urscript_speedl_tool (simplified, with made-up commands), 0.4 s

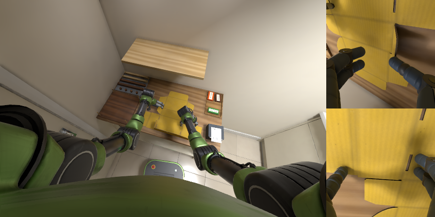R 218 964 373, -1 100 1, -99 -1 12, 106, tips 0 -62 145, 12 61 146, -12 61 146. L -33 893 515, 55 83 2, -78 51 36, 37, tips 0 22 143, 12 -32 146, -12 -33 146. Base. Head 8 61. Camera 982, 0 87 49, 100 0 0

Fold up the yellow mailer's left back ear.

right: speedl(in_tool([0.000, 0.000, 0.000, 0.00, 0.00, 0.00]), a=5)
right: rq_move(45)
right: set_thumb([0.000, 0.000, 0.000])
right: set_index([0.000, 0.000, 0.000])
right: set_middle([0.000, 0.000, 0.000])
left: speedl(in_tool([0.012, 0.116, 0.024, -0.24, 0.00, 0.00]), a=5)
left: rq_move(137)
left: set_thumb([0.000, 0.013, -0.001])
left: set_index([0.000, 0.000, 0.000])
left: set_middle([0.000, 0.000, 0.000])
set_base([0.000, 0.000, 0.000])
set_head([0.00, 0.00])
